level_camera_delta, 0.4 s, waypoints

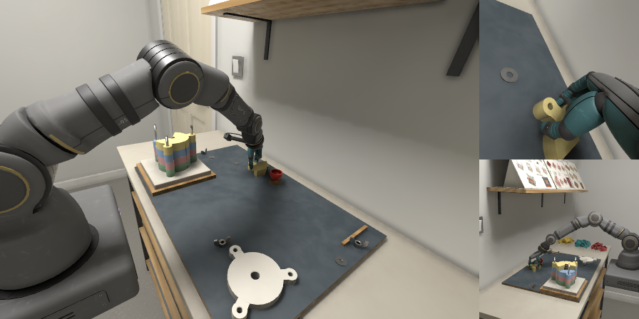R 74 373 717, 0 100 -1, 45 1 89, 19, tips 13 17 104, 12 62 106, 5 37 62. Base. Camera 409, 2 45 90, 100 -5 0

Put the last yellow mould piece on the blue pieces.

R501503501500500500488t499508500i500492500m500500500 B500500500
